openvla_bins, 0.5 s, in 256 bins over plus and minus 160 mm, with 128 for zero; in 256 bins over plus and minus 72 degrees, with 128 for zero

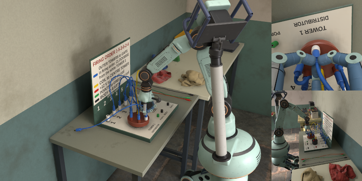R 58 133 1764, 0 90 44, -94 16 -31, 4, tips 0 -11 130, 9 5 130, -9 4 130. Base. Camera 1048, 0 -89 -47

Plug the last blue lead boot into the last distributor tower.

128 120 124 128 128 128 0 128 130 126 125 126 126 131 126 126 128 128 128
